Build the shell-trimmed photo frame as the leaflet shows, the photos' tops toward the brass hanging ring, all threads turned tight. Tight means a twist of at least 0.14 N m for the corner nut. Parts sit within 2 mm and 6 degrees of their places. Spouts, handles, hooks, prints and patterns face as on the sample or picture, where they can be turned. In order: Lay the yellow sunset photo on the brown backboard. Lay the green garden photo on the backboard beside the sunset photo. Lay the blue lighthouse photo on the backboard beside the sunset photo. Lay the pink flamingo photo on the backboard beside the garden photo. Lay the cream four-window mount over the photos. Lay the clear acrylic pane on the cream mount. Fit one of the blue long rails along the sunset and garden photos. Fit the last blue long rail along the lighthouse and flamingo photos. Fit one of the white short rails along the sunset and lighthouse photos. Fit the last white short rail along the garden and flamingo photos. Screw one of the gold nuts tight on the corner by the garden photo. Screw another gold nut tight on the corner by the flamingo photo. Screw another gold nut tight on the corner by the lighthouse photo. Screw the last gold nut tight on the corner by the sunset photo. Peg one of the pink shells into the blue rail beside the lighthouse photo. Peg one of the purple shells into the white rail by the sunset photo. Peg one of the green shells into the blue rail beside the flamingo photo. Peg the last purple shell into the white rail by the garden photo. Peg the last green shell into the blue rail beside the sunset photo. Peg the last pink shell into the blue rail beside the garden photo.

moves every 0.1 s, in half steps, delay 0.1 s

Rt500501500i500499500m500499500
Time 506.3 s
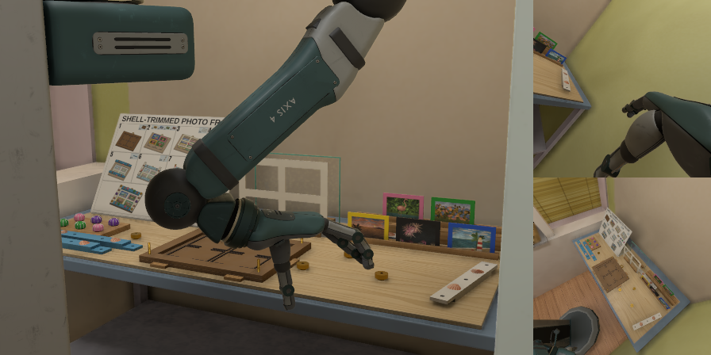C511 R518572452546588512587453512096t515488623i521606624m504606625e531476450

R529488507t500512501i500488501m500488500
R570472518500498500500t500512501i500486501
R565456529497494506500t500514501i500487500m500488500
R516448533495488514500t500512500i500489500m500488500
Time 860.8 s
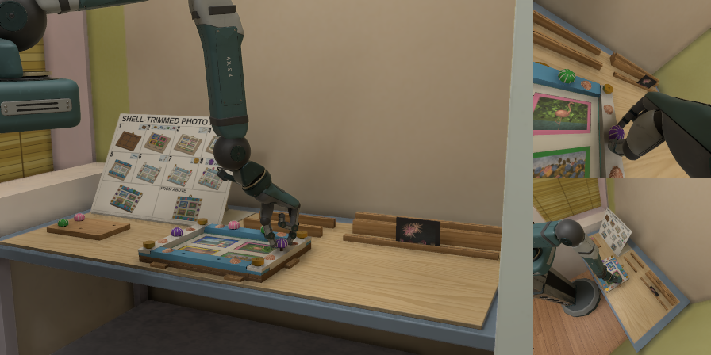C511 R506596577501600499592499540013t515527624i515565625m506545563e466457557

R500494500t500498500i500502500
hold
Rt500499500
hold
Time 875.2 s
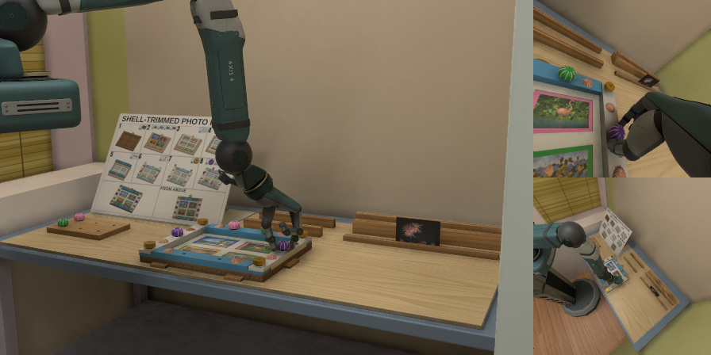C511 R507597577502600499592499540014t515527623i515568625m506544574e467458557

R497468500508500483500t501500500
R496468499510500477500t500498501i500502501
R496480499508500483500t499497502
R499492499
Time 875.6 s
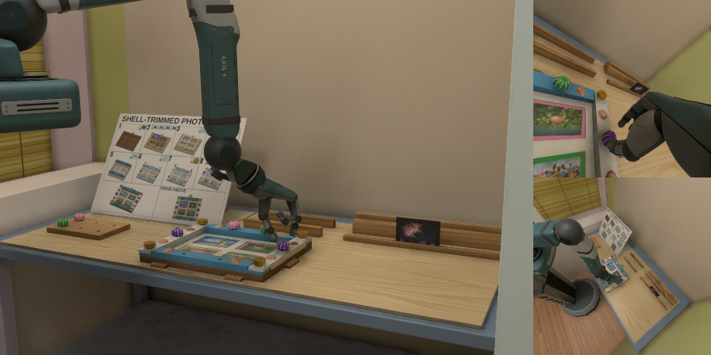C511 R507591577514599504591486540016t516526624i515570625m506544574e466456557

hold
Rt500499500
hold
Rt515507500i500511500m500499504
Rt540525492i501536496m498509530
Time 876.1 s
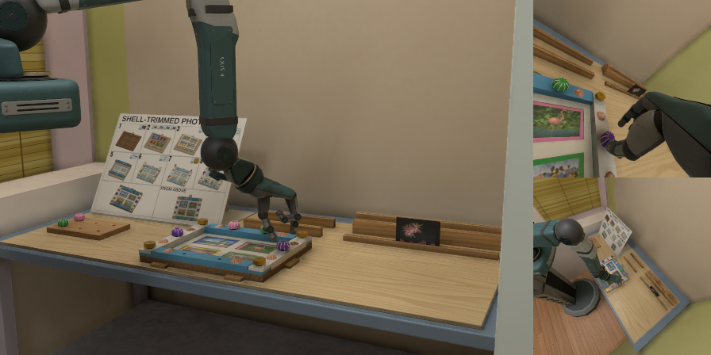C511 R507591577515599505590484540018t519525625i515573626m506543575e466456557

Rt550545477i504555485m496552550
Rt534557461i508553477m498596530
Rt500558456i509537476m500593497
Rt489537471i508517485
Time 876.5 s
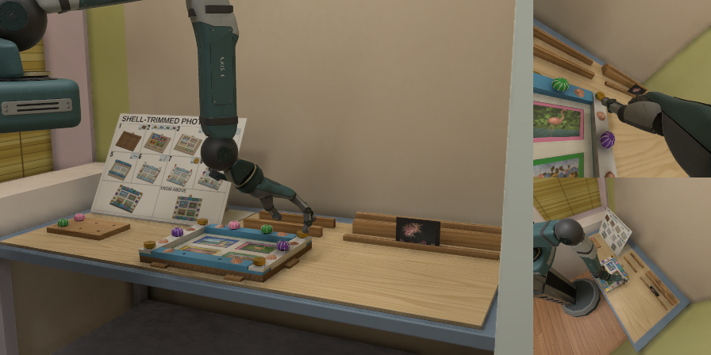C511 R507591577515599505590484540033t570586588i522636605m503631620e466456557

Rt491515487i504504496
Rt499499501i498489510m500501500
Rt497486510i491459526m499463518
Rt488472513i492427526m500414506
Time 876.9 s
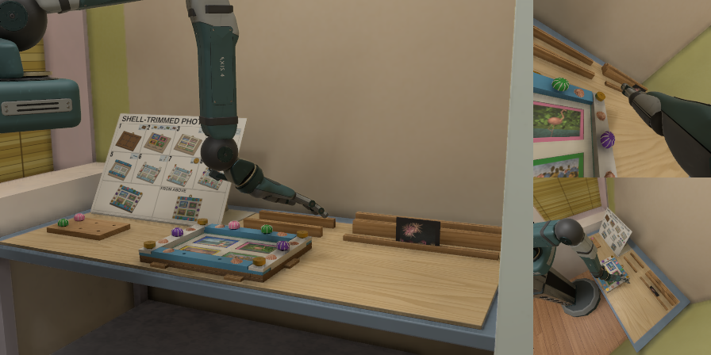C511 R507591577515599505590484540020t559597580i522626613m504637616e466456557

Rt476461507i496424512m502408468
Rt468460496i499450500m503441452
Rt477472493i499481497
Ri500495499
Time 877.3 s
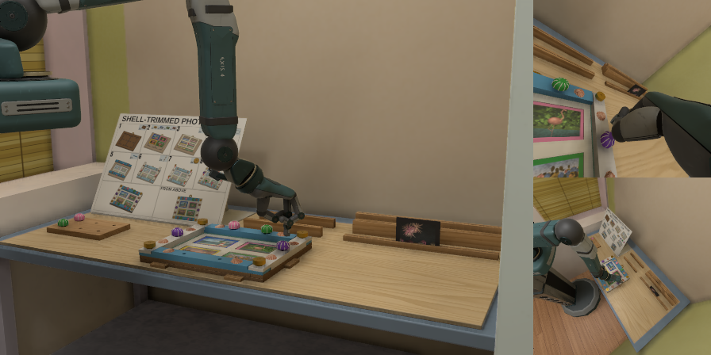C511 R507591577515599505590484540000t528552584i516554626m506545580e466456557

Rm500499494
Rt498498498i500498500
R494504497t498498499i500497499
R487508494i500496499
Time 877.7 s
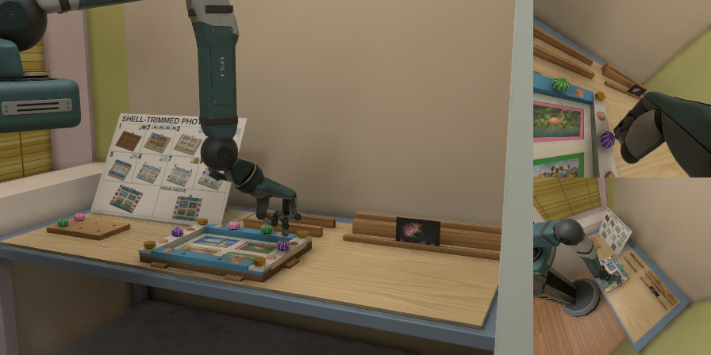C511 R507591577515599505590484540000t523547581i517551626m506544575e466456557

R488510495t499498500
R496510496
R500510500t499499500
R500512500
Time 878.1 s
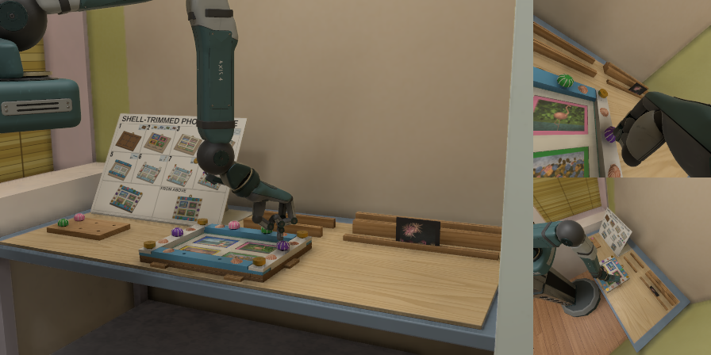C511 R505593576515599505590484540000t522545580i517548625m506544575e466457557

R500512500
R499516499
R500520500
R499522499
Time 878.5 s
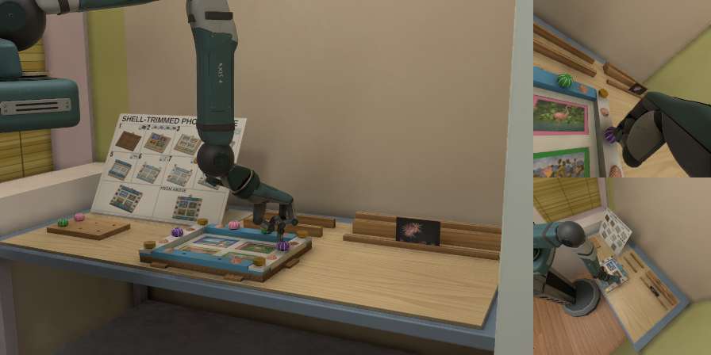C511 R505594577516599505590483540000t521544580i517546624m506544575e467459557

hold
Ri499505502
Ri499506502
Ri499507502
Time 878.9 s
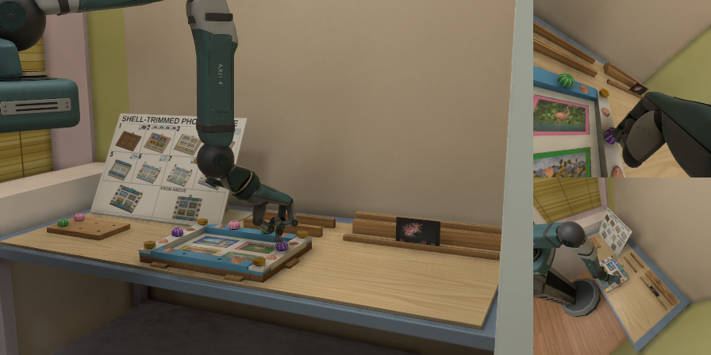C511 R505594577516599505590483540000t521544580i518543623m506544575e467459557

R500516497
R501506499i498509503
R503498500i498510503
R516496501i499507502
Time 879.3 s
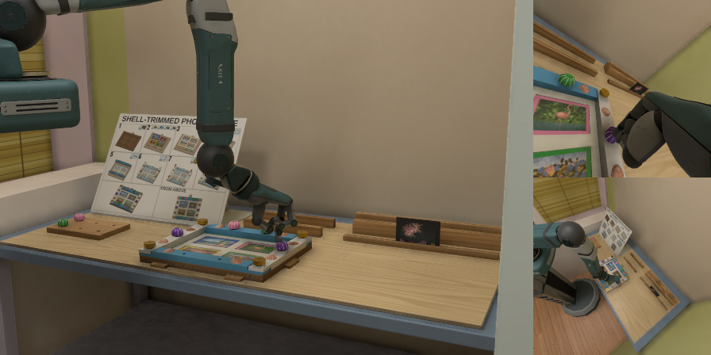C511 R505594577515599505590484540000t521544580i517547624m506544575e467459557

R523496499i499506502
R517496499500502500500i499503501
R507498498i500501500
Ri500497499
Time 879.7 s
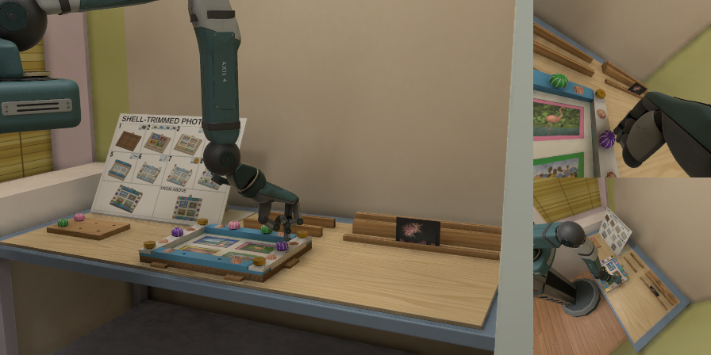C511 R508593577515599505591484539000t521544580i517551625m506544575e467458556

hold
hold
R496500499505500488500i500499500
R490498496510500477500
R486502495511500473500
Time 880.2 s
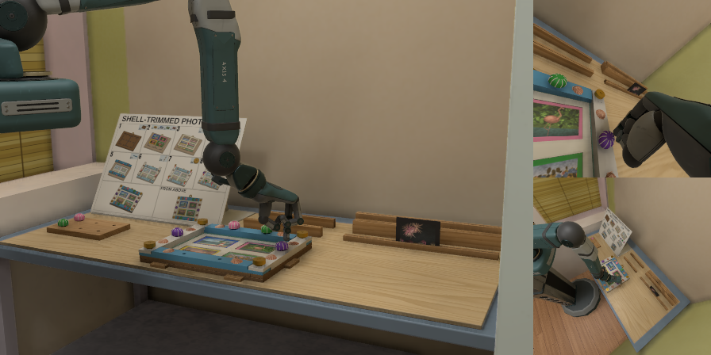C511 R508593577520598507590479539000t521544580i517548625m506544574e467461557

R487504496511500473500
R493506499506500481500
R497506500502500491500
R500508500
